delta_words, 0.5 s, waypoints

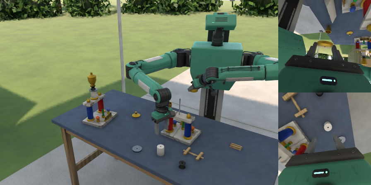R 102 725 1090, 0 100 0, -78 0 -62, 60. L 320 597 1344, -29 68 68, -92 1 -40, 53. Base. Camera 869, -1 42 91, 100 3 0

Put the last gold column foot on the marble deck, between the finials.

R left 8 down 65 near 20 ccw 3 L left 72 up 36 near 77 ccw 20 close 10 B500500500
